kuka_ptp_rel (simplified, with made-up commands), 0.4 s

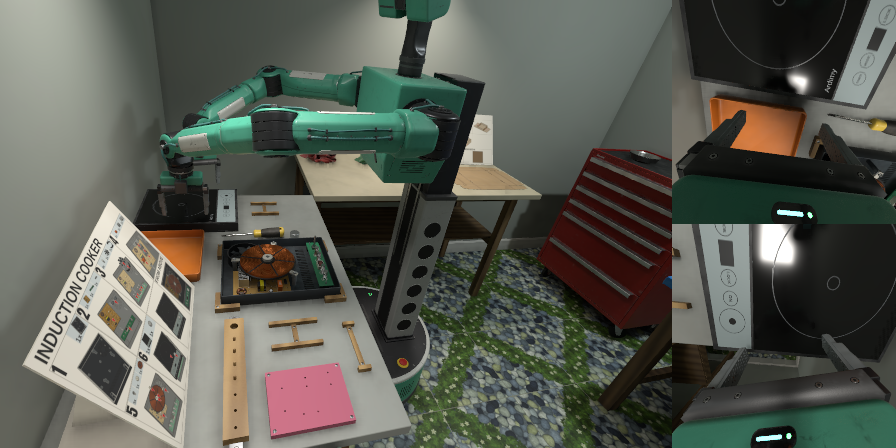R joints 87 34 -108 77 92 -70 -62, 685 -230 82, 0 0 -100, 96 28 0, 108. L joints 90 6 -113 59 103 -71 -39, 712 17 99, -1 1 -100, -100 -1 1, 108. Torso joints 679. Base. Camera 561 1035 661, -27 -82 -50, -96 24 12

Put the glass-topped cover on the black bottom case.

R: PTP_REL {A1 -1.43, A2 -0.22, A3 1.67, A4 -10.22, A5 1.77, A6 -1.26, A7 4.31}
L: PTP_REL {A1 -2.12, A2 -2.80, A3 0.23, A4 -5.20, A5 -0.06, A6 0.03, A7 -1.96}
SET_torso({t1 1.3})
